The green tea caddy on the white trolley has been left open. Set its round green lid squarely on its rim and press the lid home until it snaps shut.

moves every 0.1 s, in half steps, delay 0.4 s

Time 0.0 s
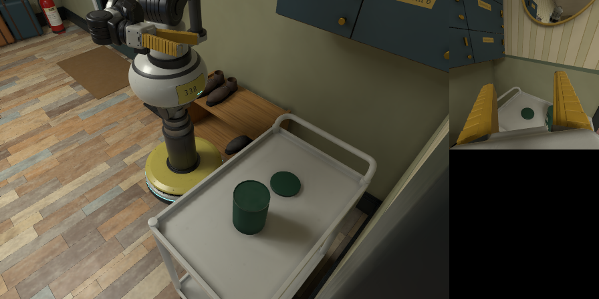C547 R477588428596507474477475406111e436503495

hold
R500504500e500504500
R500516500e500516500
R500532500e500532500
R499546498e498544492
R500554500e492548481
R500550500e495546489
R500546500e499544498
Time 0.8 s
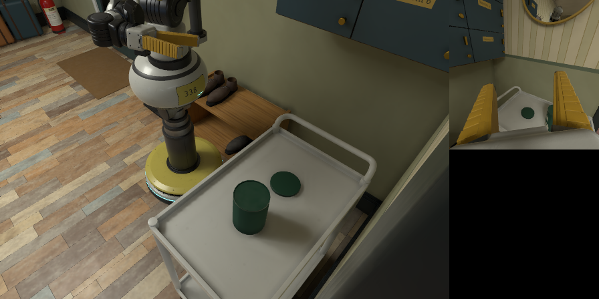C547 R477592428596507474476475406111e436507495

R500542500e501542502
R500542500e501542504
R500542500e501542504
R500538500e502540508
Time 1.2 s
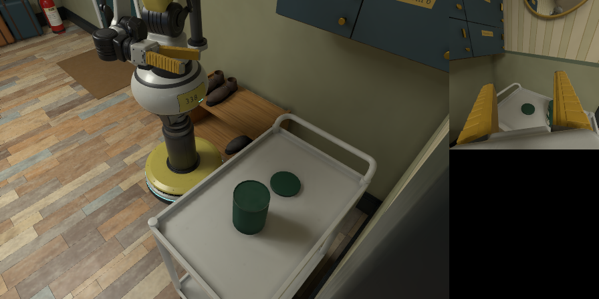C547 R477603428596507474476475406111e435516492

R500530500e508536521
Re508522521
hold
hold
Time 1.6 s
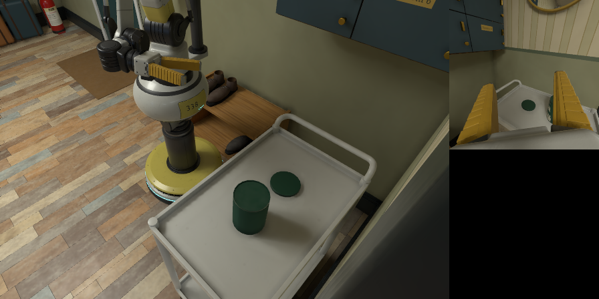C547 R477612428596507474476475406111e435525493

hold
hold
R521518492503502503500
R542538479507506508500
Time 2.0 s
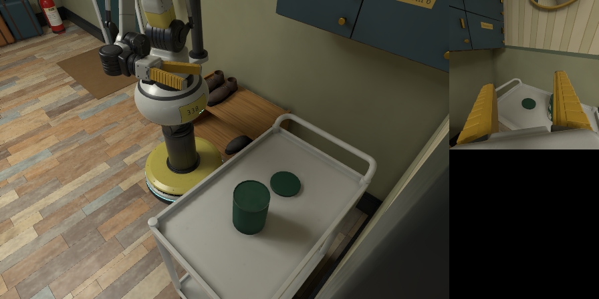C547 R477613428596507474477475406111e436528496

R562552471513510515500
R572558468516514518500
R578560467517516522500
R579562462520516525500
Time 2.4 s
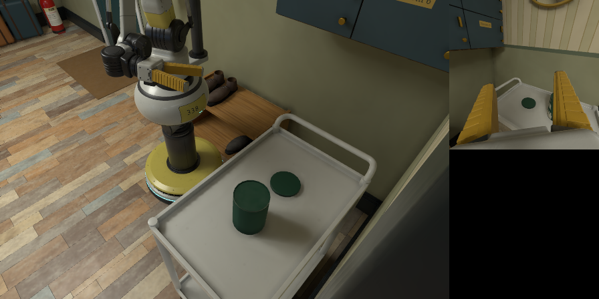C547 R481617425596510473475477406111e436529493

R578558467520518525500
R578558467520520525500
R573556466520518525500
R573556466521518527500
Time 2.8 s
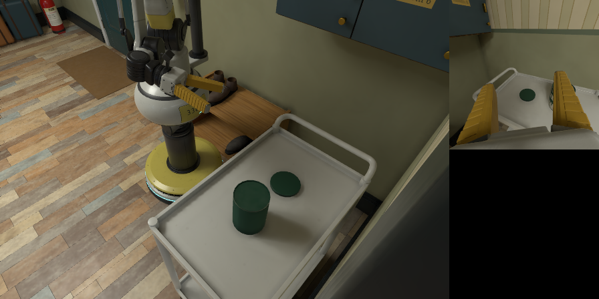C547 R497630418590527466469485406111e442529490

R573556466521518527500
R572556468521518527500
R573560466522520527500
R577562465522520525500
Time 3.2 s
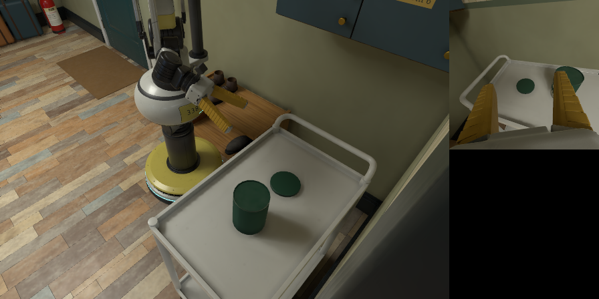C547 R514642410578548461459493409111e449529490

R576564467519516523500
R574568468519516523500
R572570468516514520500
R570574469513512517500
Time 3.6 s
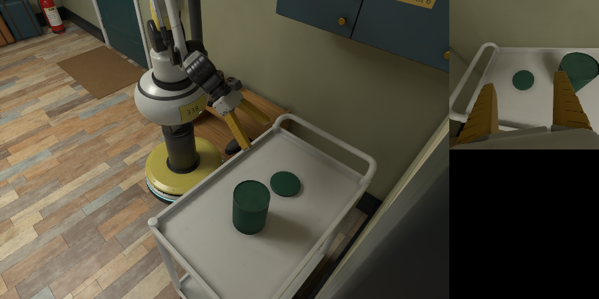C547 R529654403562568461448498415111e459532484

R562578471510508512500
R551580476
R537576485
R521562492
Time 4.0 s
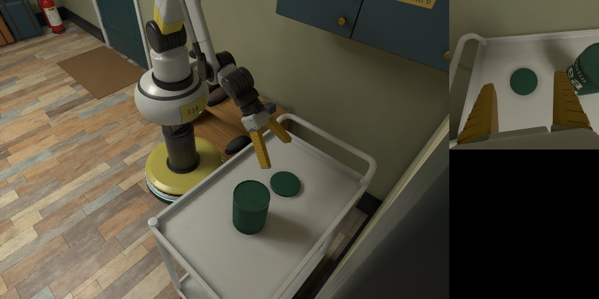C547 R545670396548580464440500420111e474541472

R508534498
R502512499
hold
hold
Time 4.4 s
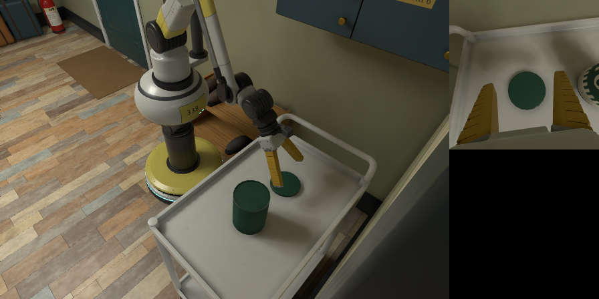C547 R553685393545582465439500421111e485553462

R500520500
R498542501
R500548500
R500540500
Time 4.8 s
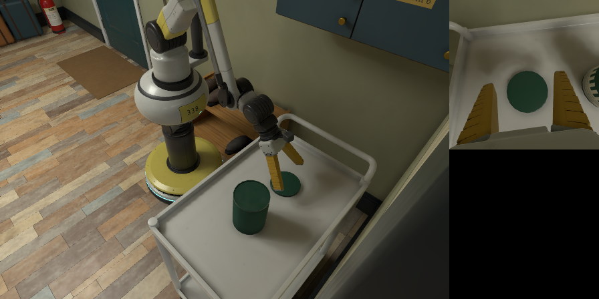C547 R553687393545582465439500421111e486554462

R500528500
R500518500
R498508501
hold
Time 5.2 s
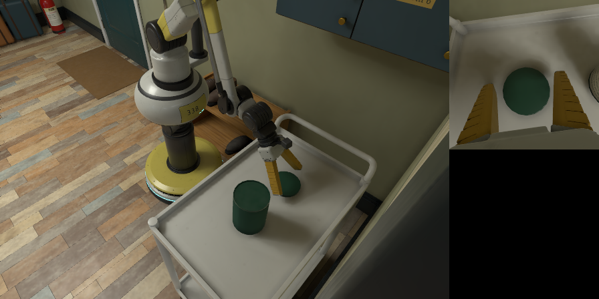C547 R553695393545582465439500421111e490561457

R500500500
hold
R500500500500500500460
R500500500500500500460
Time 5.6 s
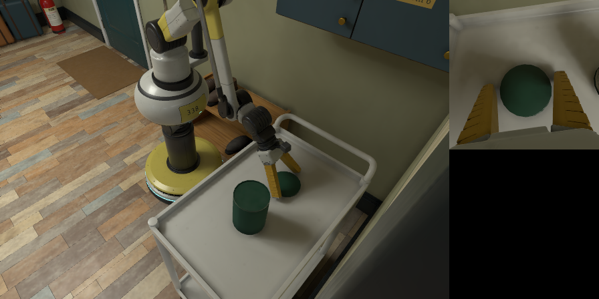C547 R553698393545582465439500421111e491563456

R500500500500500500460
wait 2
R500500500500500500460
R500500500500500500490
R500500500500500500490
R500496500500500500490
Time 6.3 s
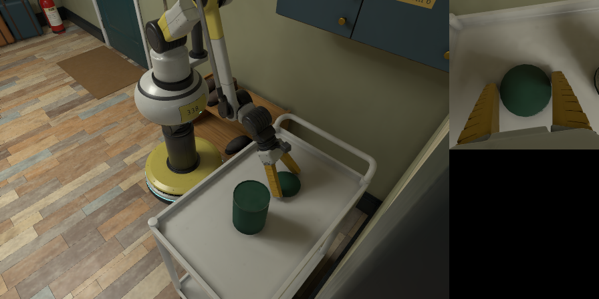C547 R553698393545582465439500421098e491563456

R500480500
R500456500
R500428500
R498410499
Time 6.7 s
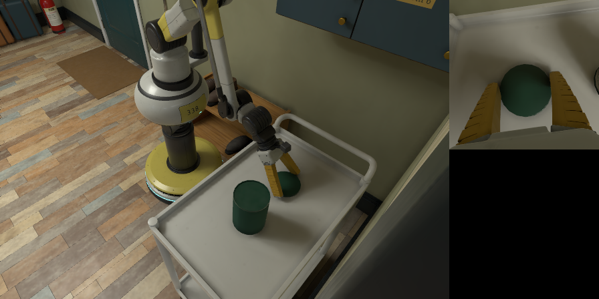C547 R553698393545582465439500421098e491562456

R493402496498506499500
R487398491498512499500
R478404482499514498500
R465412473499516498500
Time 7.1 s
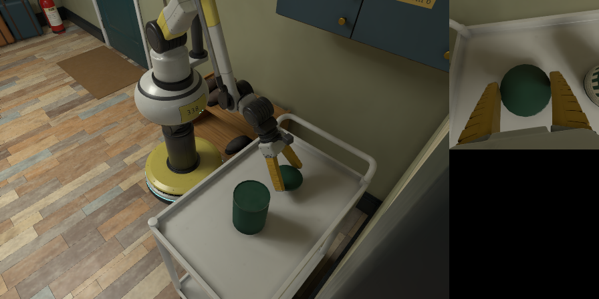C547 R553684393545583466439500421098e485552463

R444428460498518499500
R429450450498518499500
R422474442498516501500
R417492439498516501500
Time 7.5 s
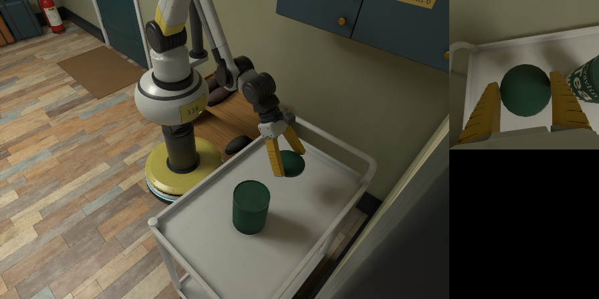C547 R548664389542583462432501427098e474540474

R418504441498516501500
R420510442500514500500
R434512453501510502500
R450512465
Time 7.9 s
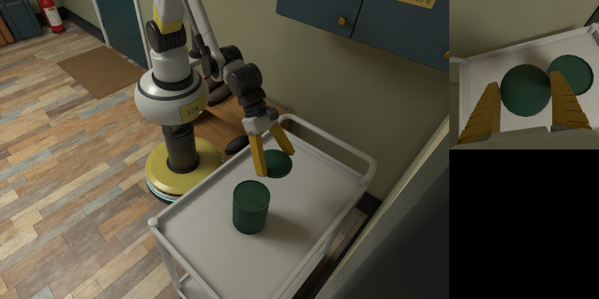C547 R532657378537582456423500436098e466537475

R473508481
hold
hold
hold
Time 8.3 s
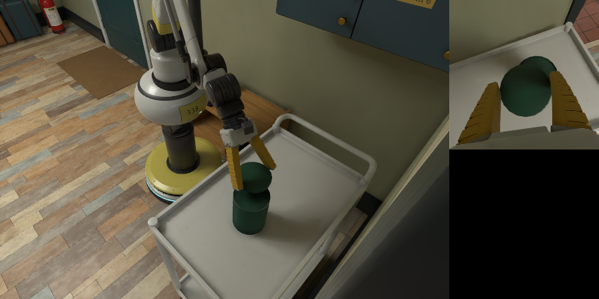C547 R518659368534582454419501441098e463539470

R504500484
R508500471
R510506462
R510508464
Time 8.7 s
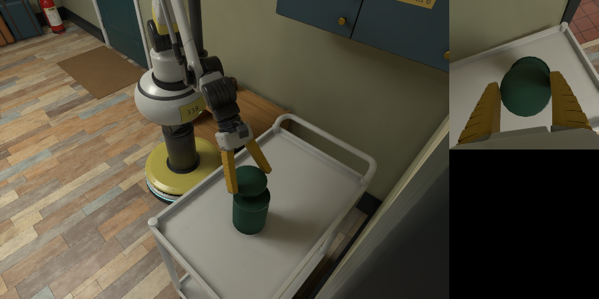C547 R517659367533582454419500441098e463539470

R505512476
R503514489
R501512498
R500510500
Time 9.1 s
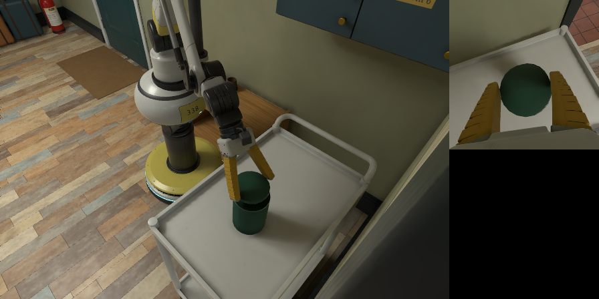C547 R519660360533582454419500441098e464542465

R500506500
hold
hold
R500502500500500500513
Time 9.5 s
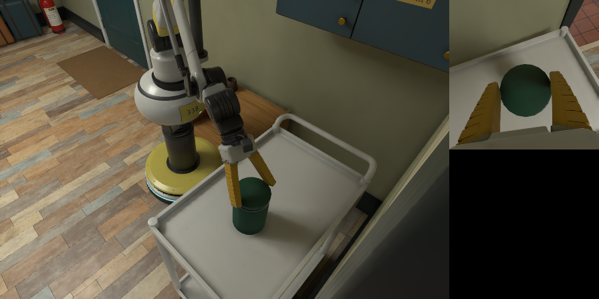C547 R519663358533582454419500441098e465544463

hold
hold
hold
hold
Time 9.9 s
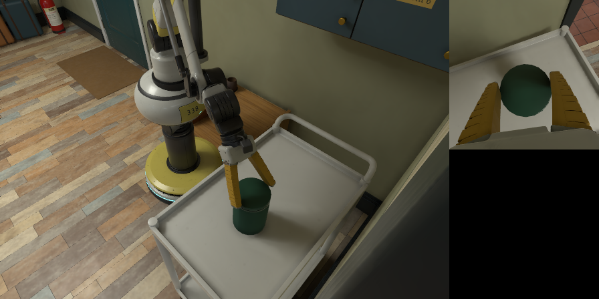C547 R519663358534582454419500441098e465544463

hold
R501494502
R500484500
R500478500
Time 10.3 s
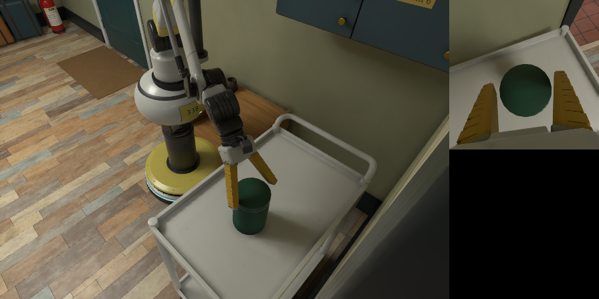C547 R519663358534582454419500441111e465544463

R500478500
R502482499
hold
hold
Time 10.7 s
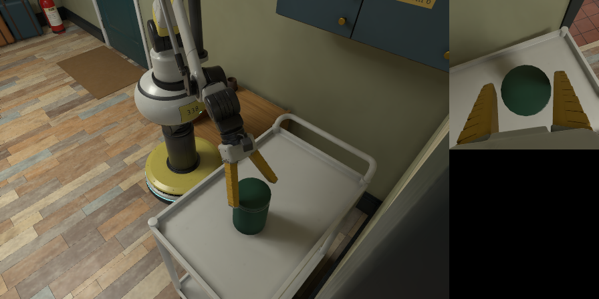C547 R519661359534582454419500441111e465543464

hold
R500500500500500500460
R500500500500500500460
R500500500500500500460
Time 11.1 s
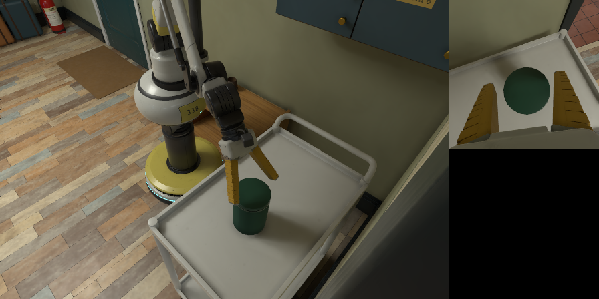C547 R519658358534582454419500441111e464542466

hold
R498500501500500500460
R500500500500500500460
R500500500
hold
R500502500
